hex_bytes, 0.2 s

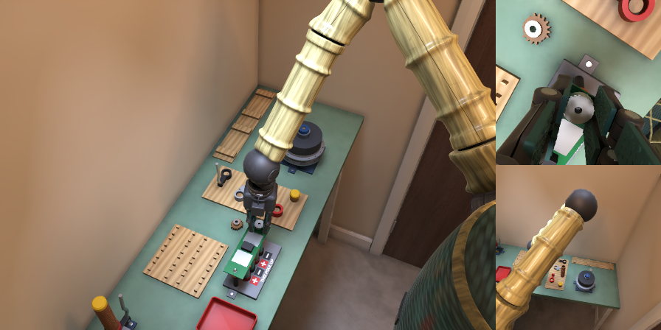R 26 1083 723, -1 100 -1, 99 1 -17, 23. Base. Camera 1195, 0 76 65, 100 0 0

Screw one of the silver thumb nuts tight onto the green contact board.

8008008007FF801D41DC5800800800
